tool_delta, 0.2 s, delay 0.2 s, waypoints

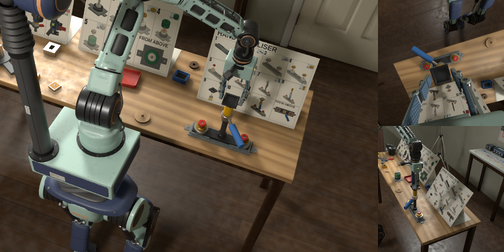R 277 1173 1097, 0 100 1, -94 0 35, 61. Base. Camera 1425, 8 77 63, 99 -11 0

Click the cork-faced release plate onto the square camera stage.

R503568483500500480494 B500500500
